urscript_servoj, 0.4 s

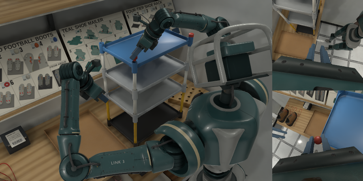R joints 130 16 -85 87 105 -80 42, 451 49 606, 47 33 -82, 57 -82 0, 25. L joints 89 64 -49 100 123 -104 -40, 396 258 515, 4 -55 -83, -100 0 -4, 18. Torso joints 507. Base. Camera -271 666 1127, 60 -52 -60, -66 -75 -1
servoj([2.2730, 0.2807, -1.4805, 1.5137, 1.8410, -1.3974, 0.7395]) # right
rq_move(197) # right
servoj([1.5603, 1.1184, -0.8518, 1.7514, 2.1466, -1.8195, -0.6973]) # left
rq_move(213) # left
set_torso([0.507])
set_base([0.000, 0.000, 0.0000])

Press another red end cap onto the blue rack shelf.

servoj([2.2364, 0.3011, -1.4986, 1.5860, 1.8013, -1.3582, 0.7810]) # right
rq_move(255) # right
servoj([1.5598, 1.1170, -0.8526, 1.7490, 2.1454, -1.8198, -0.6986]) # left
